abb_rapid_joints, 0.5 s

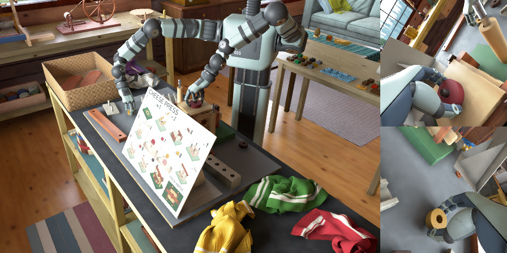R joints 109 41 -27 64 -62 -28 -62, 476 -459 847, 0 0 -100, 62 79 0, 34, tips 12 14 105, 20 61 105, 5 60 106, -8 34 55. L joints 129 -7 51 103 28 7 -19, 464 -118 966, 3 0 -100, -76 65 -2, 48, tips 13 -8 105, 19 -69 106, 5 -68 105, -8 -36 47. Torso joints 736. Base. Camera 1566 372 1633, -76 -35 -55, -42 91 0
T_ROB_R: MoveAbsJ [108.6,41.0,-27.4,64.1,-61.5,-27.7,-61.8], vmax, fine, tool0;
T_ROB_R: g_MoveTo 34.5;
T_ROB_R: Set_thumb [12.4,13.8,104.6];
T_ROB_R: Set_index [20.0,61.5,105.4];
T_ROB_R: Set_middle [5.1,60.2,105.9];
T_ROB_R: Set_ring [-8.1,33.9,55.2];
T_ROB_L: MoveAbsJ [129.2,-7.4,51.4,102.5,27.7,7.2,-18.7], vmax, fine, tool0;
T_ROB_L: g_MoveTo 47.5;
T_ROB_L: Set_thumb [12.8,-8.2,104.6];
T_ROB_L: Set_index [19.3,-69.1,105.5];
T_ROB_L: Set_middle [5.2,-67.6,105.3];
T_ROB_L: Set_ring [-8.2,-36.0,46.9];
Set_torso [735.9];
Set_base [0.0,0.0,0.0];

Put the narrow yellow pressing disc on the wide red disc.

T_ROB_R: MoveAbsJ [108.7,41.0,-27.5,64.2,-61.5,-27.7,-61.8], vmax, fine, tool0;
T_ROB_R: g_MoveTo 16.2;
T_ROB_R: Set_thumb [12.7,25.8,103.3];
T_ROB_R: Set_index [19.1,54.3,104.5];
T_ROB_R: Set_middle [5.1,53.2,104.1];
T_ROB_R: Set_ring [-8.1,33.9,52.2];
T_ROB_L: MoveAbsJ [129.3,-7.4,51.4,102.5,27.8,7.3,-18.6], vmax, fine, tool0;
T_ROB_L: g_MoveTo 51.9;
T_ROB_L: Set_thumb [12.7,-5.8,104.5];
T_ROB_L: Set_index [19.6,-71.2,106.0];
T_ROB_L: Set_middle [5.1,-69.8,105.4];
T_ROB_L: Set_ring [-8.2,-35.6,47.2];
